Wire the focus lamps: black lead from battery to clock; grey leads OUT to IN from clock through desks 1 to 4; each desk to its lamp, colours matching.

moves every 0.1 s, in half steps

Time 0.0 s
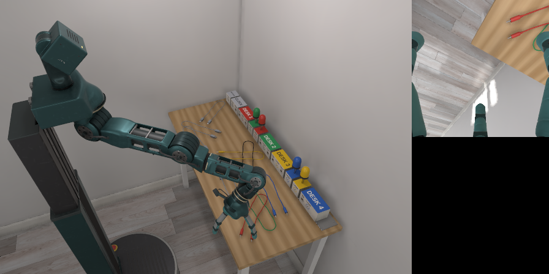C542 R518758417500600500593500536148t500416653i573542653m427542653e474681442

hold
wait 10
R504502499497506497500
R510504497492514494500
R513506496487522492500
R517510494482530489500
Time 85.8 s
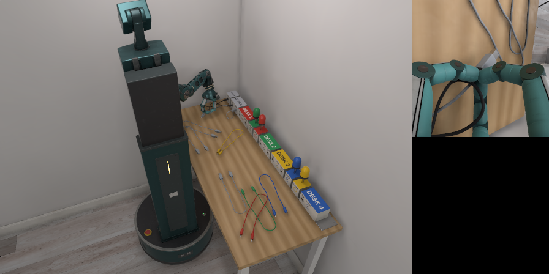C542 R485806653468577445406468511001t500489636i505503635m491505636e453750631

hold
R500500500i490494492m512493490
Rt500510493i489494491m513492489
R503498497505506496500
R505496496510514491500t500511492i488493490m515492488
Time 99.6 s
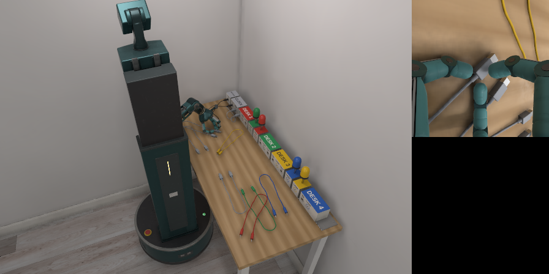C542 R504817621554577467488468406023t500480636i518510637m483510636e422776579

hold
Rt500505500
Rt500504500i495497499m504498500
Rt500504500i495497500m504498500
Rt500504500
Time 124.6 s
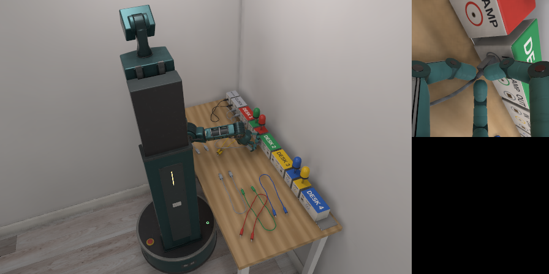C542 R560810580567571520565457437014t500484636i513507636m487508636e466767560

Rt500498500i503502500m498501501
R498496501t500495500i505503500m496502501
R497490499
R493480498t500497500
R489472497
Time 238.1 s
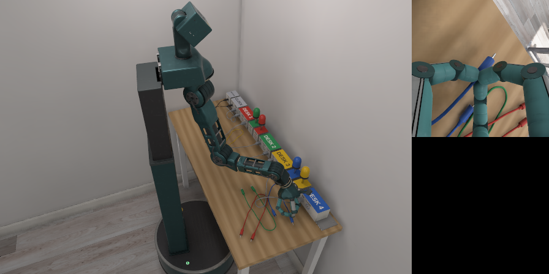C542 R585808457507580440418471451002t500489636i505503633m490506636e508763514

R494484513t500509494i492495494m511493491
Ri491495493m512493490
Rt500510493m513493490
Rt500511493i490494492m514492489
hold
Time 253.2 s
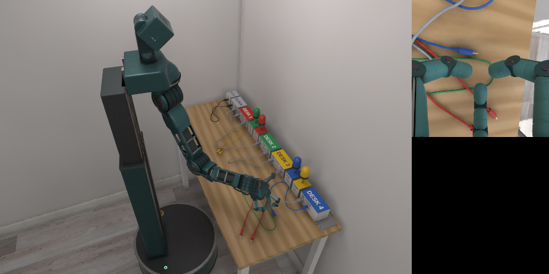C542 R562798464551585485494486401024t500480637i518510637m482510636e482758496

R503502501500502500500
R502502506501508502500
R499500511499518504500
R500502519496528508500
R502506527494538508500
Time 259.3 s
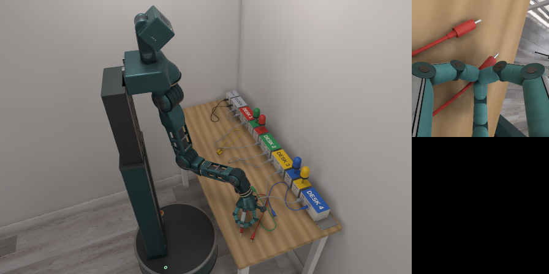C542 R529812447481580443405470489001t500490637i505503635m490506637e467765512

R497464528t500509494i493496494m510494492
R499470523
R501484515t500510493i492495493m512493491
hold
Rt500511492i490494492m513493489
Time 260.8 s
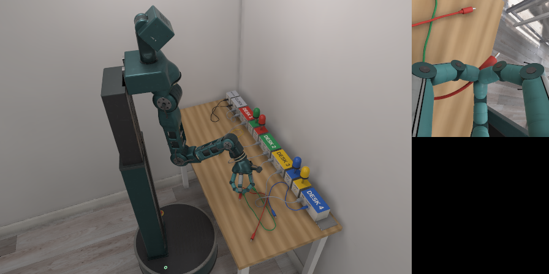C542 R528782475492572431406471482001t500490637i505503635m491505637e459766519

R497422594490486495500t500516487i484491485m519489481
R497424595491486497500i483490484m520489480
R497424595491484497500t500517486m520488480
R499426595491484497500t500518486i482490483m521488479
R500428597492482494500t500518485i482489482
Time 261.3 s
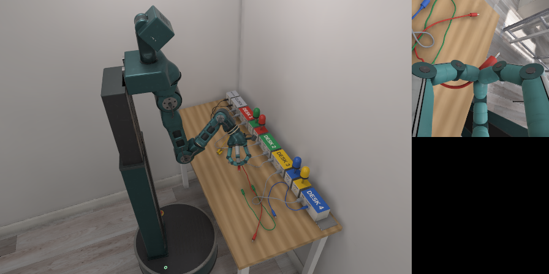C542 R528762499505566425408474471001t500490637i505503635m491505637e462766523

R501430594492480496500i481489481m522487477
R504436585493478498500t500519484
R510446570491478499500i480489480m523487476
R514464548492478501500t500520483i480488479m524486475
R516480530494482502500i479488478m524486474
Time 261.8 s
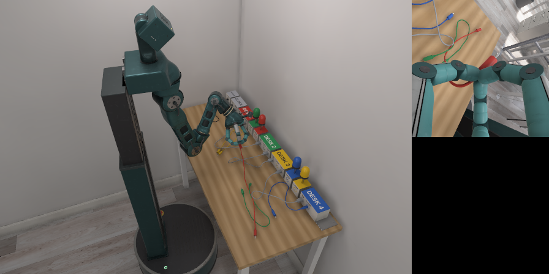C542 R530749517522560423415473455000t500490637i505503635m491505638e471764532

R513490513498488501500t500521482
Rt500521481i478487476m525486472
Rt500522481
Rt500522480i477487475m526485471
Ri477487474m526485470
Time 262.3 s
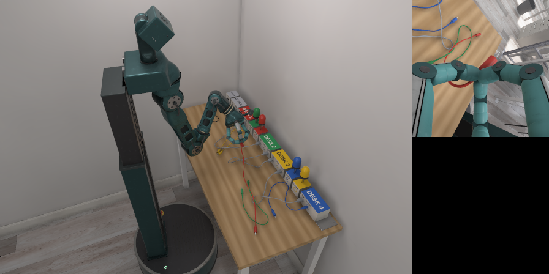C542 R531748518524560424417472452000t500490638i505503635m491505638e472763533

Rt500523479m527485469
Ri476486473m527484468
hold
B500500505
B500500513
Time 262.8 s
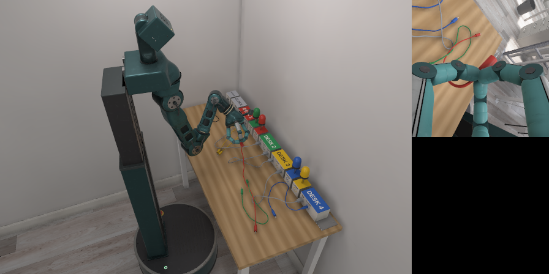C542 R531748519525560424417472451000t500490638i505503635m491505638e472763533

Rt500524478 B500500524
R499500503 B500500533
Ri476486472 B500500542
B500500550
B500500559
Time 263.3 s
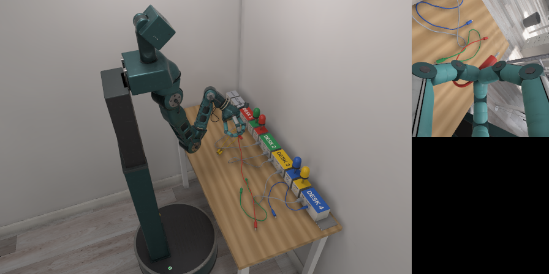C542 R530748533535560428425472440000t500490638i505503635m491505638e470763538

B500500566
R501500502 B500500571
B500500575
B500500580
B500500583
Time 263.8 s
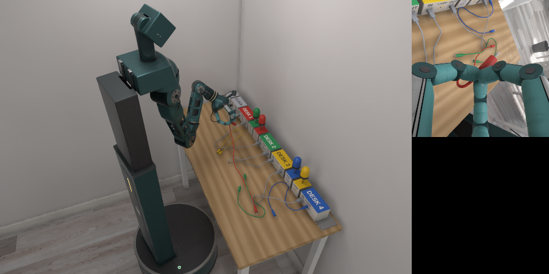C542 R522748558553560440444472422000t500490638i505503635m491505638e463763547

B500500585
B500500585
Rt500523480i477487475m526485470 B500500584
Rt500520484i480489480m523487476 B500500583
Rt500518485i482490482m521488478 B500500580
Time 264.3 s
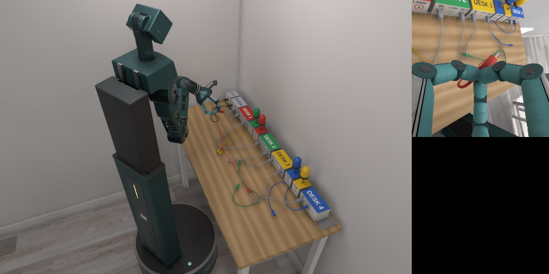C542 R505748583569560459470472409000t500490638i505503635m491505638e452763554

B500500576
B500500571
B500500565
B500500558
B500500550
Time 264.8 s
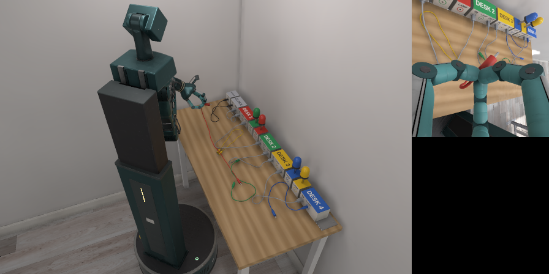C542 R487748598577560477492472404000t500490638i505503635m491505638e442763558

B500500541
B500500532
B500500523
R502500499 B500500514
hold
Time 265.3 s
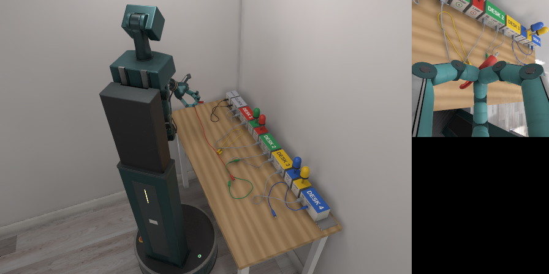C542 R480748603578560484501472404000t500490638i505503635m491505638e438763558

hold
hold
B500500500
hold
hold
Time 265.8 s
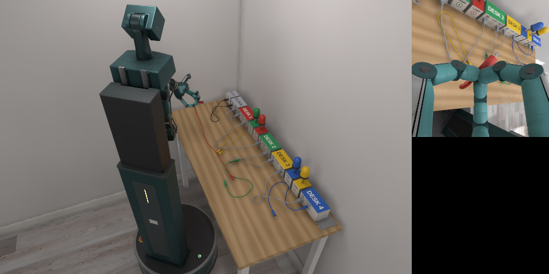C542 R480748603578560484501472404000t500490638i505503635m491505638e438763558

R505504509497492499500
R512512517496484499500
R524526524494480500500
R537542530492476502500
R550560536491474505500
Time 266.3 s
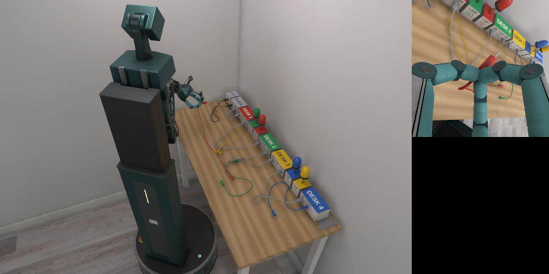C542 R486755609580560493517467407000t500490638i505503635m491505638e440765554

R559572540489474506500t500520482i479488478m524486474
R564582542490474508500t500522480i477487475m526485471
R566588542492474509500t500524478i476486472m527484468
R568592541495474510500
R569594539495474510500m528484467
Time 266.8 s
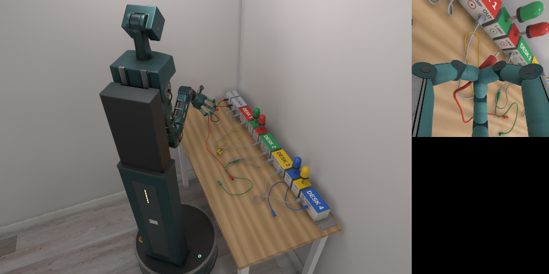C542 R503777620575565506539462416000t500490638i505503635m491505638e444765549

R569592539497476509500
R569590537499476509500
R568588535499478509500
R565584532499480509500
R557574528501482508500
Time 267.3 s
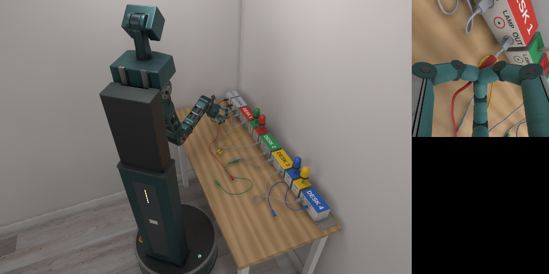C542 R520801629568572517557464426000t500490638i505503635m491505638e452764552

R549560522500484506500
R537546515499488504500
R525532511501492504500
R512516505501496502500t500523480i477487474m526485470
R504504501t500520483i480488479m523487475
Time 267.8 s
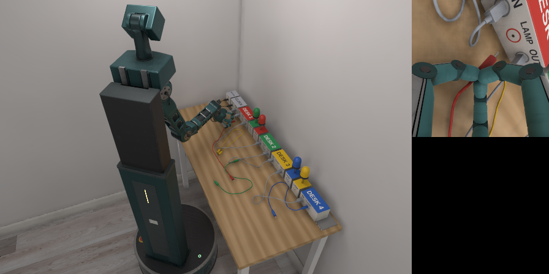C542 R527810632564574522563466430000t500490638i505503635m491505638e458762557

Rt500519485i481489482m522488478
hold
hold
Rt500519484i481489481
hold
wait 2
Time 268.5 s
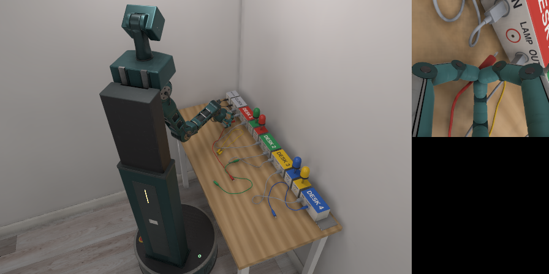C542 R527810632564574522563466431000t500490638i505503636m491505638e458762557

hold
hold
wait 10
R515500508501500497500
R530500514502500493500
R537498515502500493500
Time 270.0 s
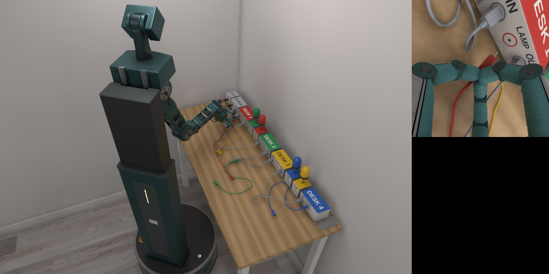C542 R530810634565572523563465430000t500490638i505503636m491505638e460761558

R535500512
R531498511502500499500
R521500508
R516500505
R514500506
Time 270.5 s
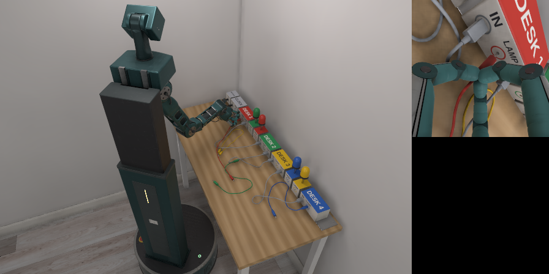C542 R536810636566571523562465430000t500490638i505503636m491505638e464759562

hold
Rt500521482i479488477m524486474
Rt500523480i477487474m526485470
Rt500524477i475486470m528484466
hold
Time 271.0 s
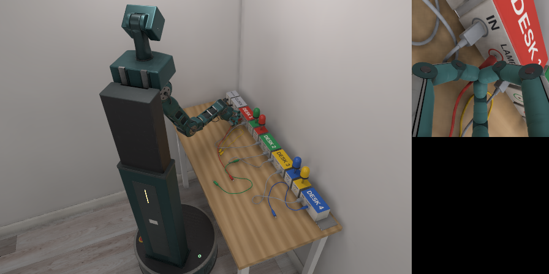C542 R537810637566571524562465430000t500491638i505503636m491505638e465758563

hold
Rt500521481i478487476m525486473
Rt500519484i481489481m522487477
hold
hold
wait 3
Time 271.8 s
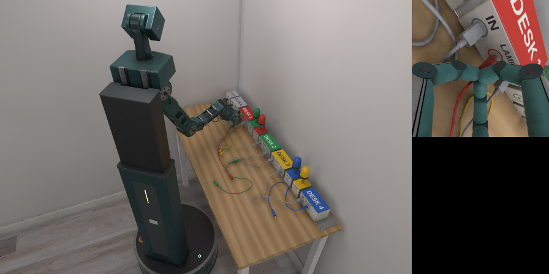C542 R538809637566571524562465430000t500490638i505503636m491505638e465758563

hold
hold
hold
R509498503
R516496505
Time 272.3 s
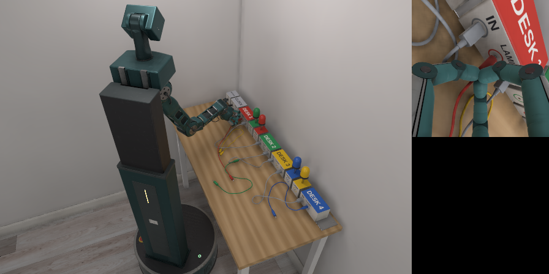C542 R538810637566571523563465430000t500490638i505503636m491505638e466758563

R521492508t500520483i480488479m523487476
R526492510t500522481i478487476m525485472
R529492512t500524478i476486472m527484468
R531490511i475486471m528484467
R532490513
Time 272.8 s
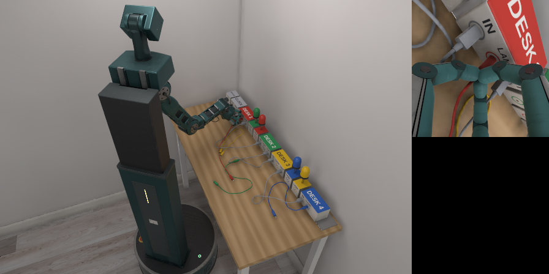C542 R539809637565573523563465431000t500490638i505503636m491505638e468756565

hold
R524492509
R515496508t500524478
R508498504
R503500501
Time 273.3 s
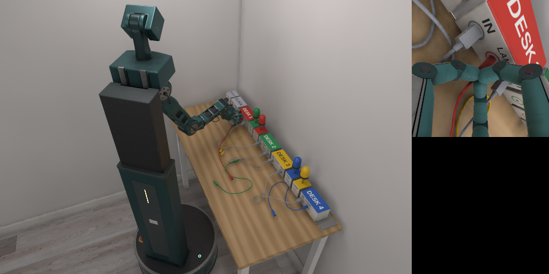C542 R539809637566571523563465430000t500490638i505503636m491505638e467757564

R501502502
hold
R503500501
R501500502
hold
Rt500518484i482489480m522487476
Rt500505493i496497493m509495490
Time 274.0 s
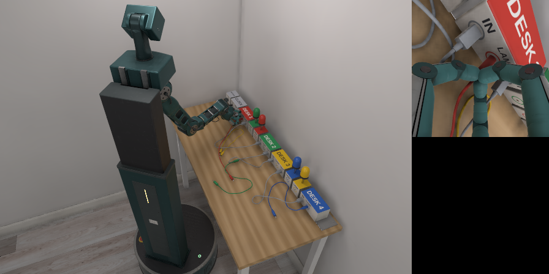C542 R539809637566571523562465430000t500490638i505503636m491505638e466757563

Rt500496498i507504500m498501497
Rt500494498i508505501m496502498
R500500500t500494500m495503499
hold
Rm499501501
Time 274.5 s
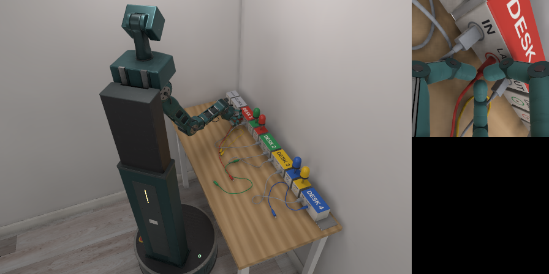C542 R539809637566571524562465430013t500485636i512507636m487508636e467757564

Rt500496500i503502500m498501500
R497496499t500493500i505503500m496502500
R496490499t500493500m496502500
R493480498t500494500
R492472494500498500500
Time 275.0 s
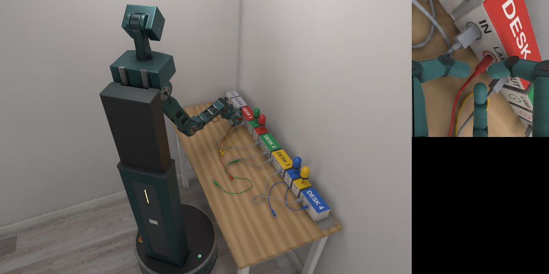C542 R538807637566571524562465430025t500477636i517510636m483510636e466758563

R491470484497488499500t500499501
R490474468492478496500t500503500
R492474448489468493500t500504500
R492470431489460491500t500503500
R494474416487456492500
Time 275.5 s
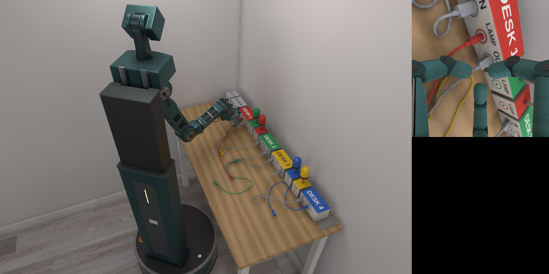C542 R536799625562570535576457451024t500479636i517510636m483510636e463761556

R494480405486456490500
R498488402486456488500
R498494402487458485500
R500500403489462485500
R500506403491466486500
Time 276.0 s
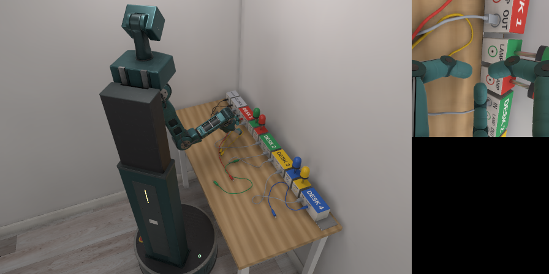C542 R535797600554567550582444487024t500480636i517510636m483510636e459764544

R501510405491468486500
R499514412493468485500
R498518421494472487500
R497518434495478491500
R499514450496484493500
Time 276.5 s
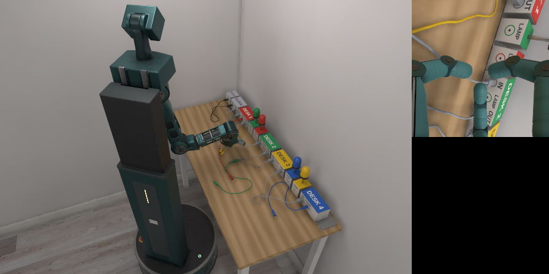C542 R534800580547565560576436509024t500480636i517510636m483510636e456765538

R497512465496488495500
R498508482
R500502494
R502500499500500500500
hold
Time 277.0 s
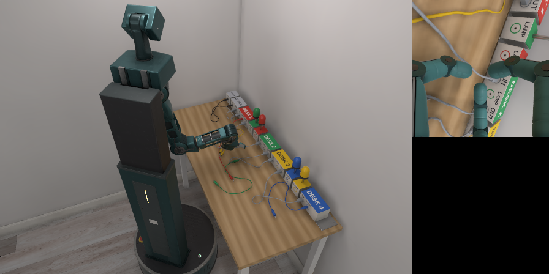C542 R534802576546564561574435513024t500480636i517510636m483510636e456765537

R500500500
R500498500
R500490500e500490500
R500476500e500476500
R500460500e500462500
R500448500e500456500
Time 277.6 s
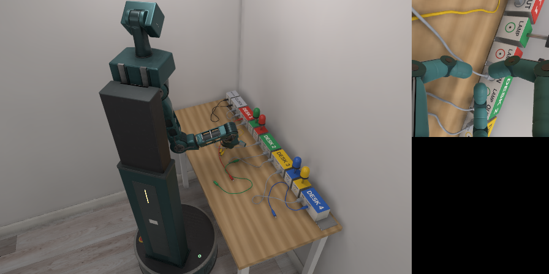C542 R534798576546564561574434513024t500480636i517510636m483510636e456761537

R500446500e502454499
R500450500e500456500
R498456501e500458500
R500460500e500458500
R500468500e498458501
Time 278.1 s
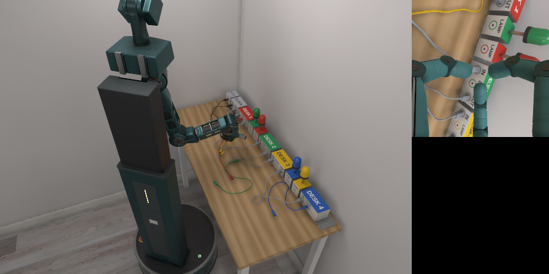C542 R534784576546564561574435513024t500480636i517510636m483510636e456749537

R500480500e497466499
hold
hold
hold
hold
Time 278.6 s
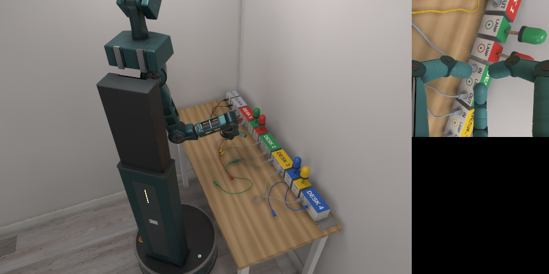C542 R534782576546564561574435513024t500480636i517510636m483510636e456745537

R501500497
R500504487499496498500
R498510473499490496500
R497518457497484497500
R496526442494480496500
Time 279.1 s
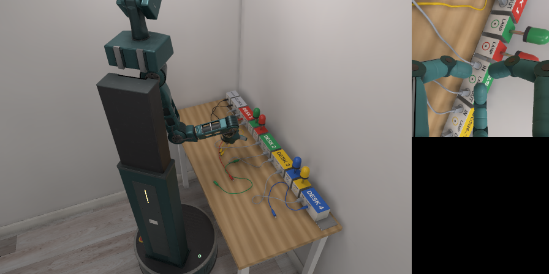C542 R533784570542564564572433520024t500480636i517510636m483510636e456745536

R494532428494476496500
R489540420493474498500
R484542413492470501500
R484540411490468501500
R481538407489468506500
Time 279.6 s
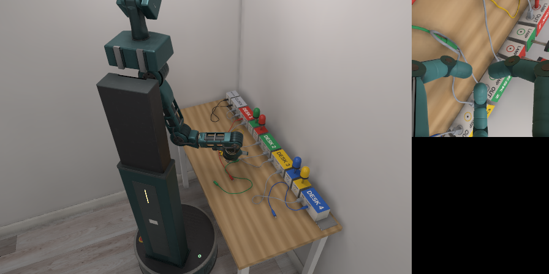C542 R529795548525568569563434542024t500480636i517510636m483510636e460744531

R475536405488468508500
R470530402485466513500
R466524402483464518500
R462516401480462523500
R457512407479462526500
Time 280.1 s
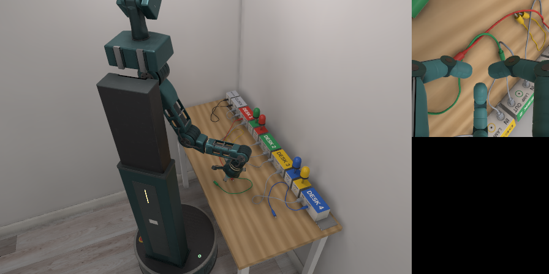C542 R519802522493578562554450568024t500480636i517510636m483510636e471740523

R460506423479464526500
R464502440479468526500
R473500461481474521500
R481500475486482515500
R490502489492490509500
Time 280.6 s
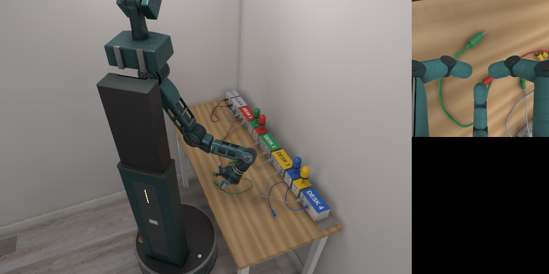C542 R511802509466582546544471585024t500480636i517510636m483510636e478736521

hold
R500500500
hold
R498500501
R488508508
R477518514
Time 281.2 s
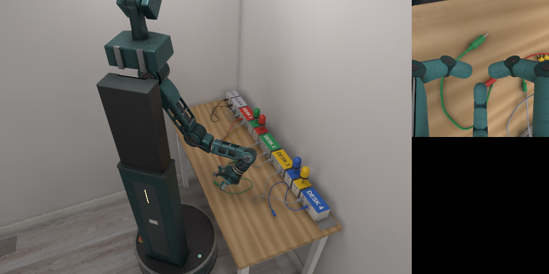C542 R510803509465582545543471585024t500480636i517510636m483510636e478736521

R468530519503498501500
R466540519505498503500
R472544517505498503500
R481544512
R489536506
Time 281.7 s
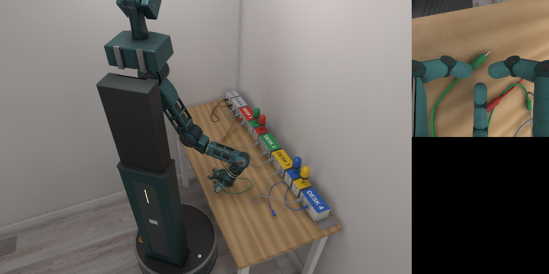C542 R503813514463580547543469585024t500480636i517510636m483510636e474739523

R494526502
R498516501500500500500
R500510500
R500506500
hold
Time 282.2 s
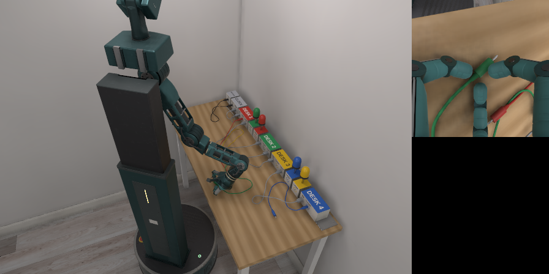C542 R502817514463580547543470585023t500480636i517510636m483510636e475738522

hold
Rt500502500i498499500m502499500
Rt500504500i496498500m504498500
Rt500504500
Rt500504500i496498500m504498500
Rt500504500i496498500m504498500
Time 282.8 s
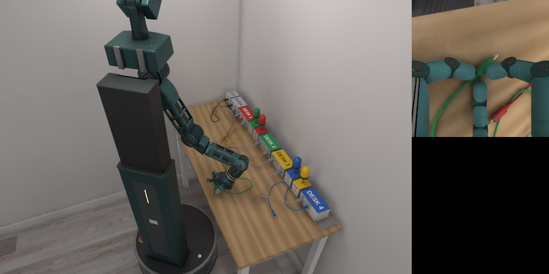C542 R502817514463580547543470585015t500484636i514508636m486508636e475738523

Rt500504500i496498500m504498500
Rt500504500i496498500m504498500
Rt500504500i496498500m504498500
Rt500499500i498499500m501500500
Rt500507494i490494492m511494491
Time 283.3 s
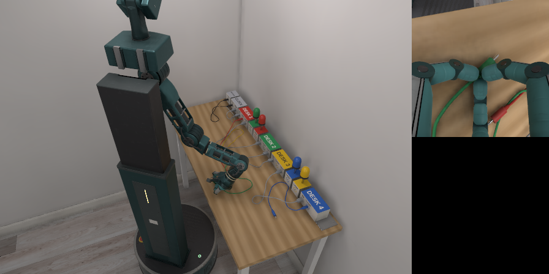C542 R502817514463580547543469585007t500488637i510506637m489506637e475738522

Rt500509493i489493490m513492488
Rt500509494i491495493m512493490
Ri493496495m511493491
R500494500t500509495i492496495m512493491
R502488499t500509494i492495494m513493490
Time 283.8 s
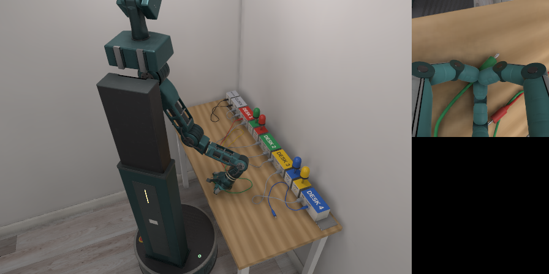C542 R502817514463580547543469585001t500490636i505503633m491505636e475738523

R506482498t500510493i491495493m514492489
R511474494t500511492i490494492m515491487
R518468490
R523464486t500512492i489493491m516491486
R525466486t500512491i488493490m517490485
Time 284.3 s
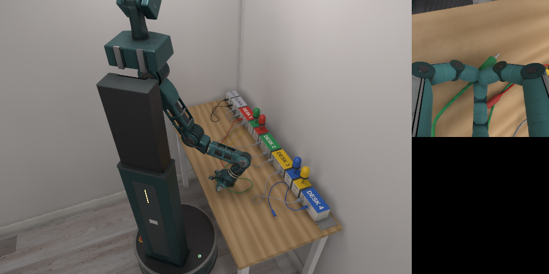C542 R505811513463580547543470585001t500490636i505503633m491505637e476738522

R524470488
R515482493t500514490i487492489m518490484
Rt500514489i486492488m519489483
hold
Rt500515488i485491486m520488481
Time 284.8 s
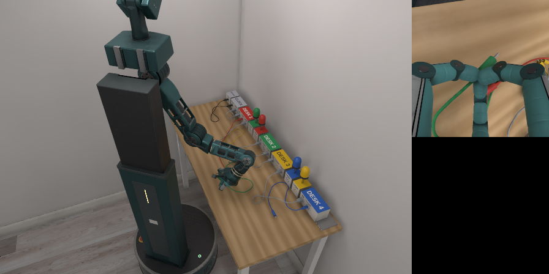C542 R509806511463580547543470585001t500490637i505503634m491505637e478736521

hold
Rt500516487i484491484m521488479
hold
Ri483490484
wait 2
Rt500517487
hold
